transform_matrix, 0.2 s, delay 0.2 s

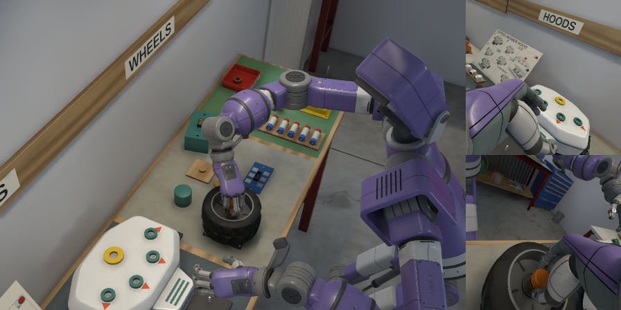R 482 77 969, 0 0 -100, -54 84 0, 32, tips 15 22 124, 24 68 126, 6 69 125, -10 40 66. L 479 369 1091, 50 -65 -57, -79 -61 -1, 53, tips 15 -13 124, 21 -81 125, 4 -81 125, -13 -81 122. Base. Camera 369 1076 2149, 9 -71 -70, -98 -19 7
right matrix: -0.843 -0.537 0.002 0.482 -0.537 0.843 0.002 0.077 -0.002 0.001 -1.000 0.969; gripper: 0.032; thumb: 0.015 0.022 0.124; index: 0.024 0.068 0.126; middle: 0.006 0.069 0.125; ring: -0.010 0.040 0.066
left matrix: 0.344 -0.794 0.501 0.479 -0.456 -0.608 -0.650 0.369 0.820 -0.005 -0.572 1.091; gripper: 0.053; thumb: 0.015 -0.013 0.124; index: 0.021 -0.081 0.125; middle: 0.004 -0.081 0.125; ring: -0.013 -0.081 0.122
base: 0.000 0.000 0.000

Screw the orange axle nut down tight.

right matrix: -0.992 -0.125 0.002 0.483 -0.125 0.992 -0.001 0.076 -0.002 -0.001 -1.000 0.969; gripper: 0.011; thumb: 0.017 0.042 0.119; index: 0.023 0.059 0.123; middle: 0.006 0.060 0.122; ring: -0.010 0.040 0.063
left matrix: 0.344 -0.794 0.501 0.479 -0.457 -0.608 -0.649 0.369 0.820 -0.005 -0.572 1.091; thumb: 0.015 -0.012 0.124; middle: 0.004 -0.080 0.125; ring: -0.013 -0.082 0.121
